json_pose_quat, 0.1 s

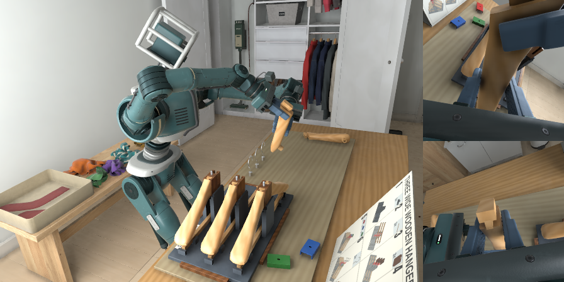R 541 -39 307, 71 29 -64, 15 -95 -26, 24. L 520 -23 236, 5 -85 -53, -94 -21 26, 35. Base. Camera 837 -1083 678, -45 80 -40, 88 47 -6
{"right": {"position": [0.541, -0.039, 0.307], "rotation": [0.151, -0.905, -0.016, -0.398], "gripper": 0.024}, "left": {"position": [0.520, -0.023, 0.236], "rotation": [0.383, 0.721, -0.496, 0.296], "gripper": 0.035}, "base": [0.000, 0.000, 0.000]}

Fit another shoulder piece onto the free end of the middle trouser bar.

{"right": {"position": [0.541, -0.040, 0.307], "rotation": [0.150, -0.905, -0.016, -0.398], "gripper": 0.000}, "left": {"position": [0.519, -0.023, 0.237], "rotation": [0.383, 0.720, -0.496, 0.297], "gripper": 0.056}}
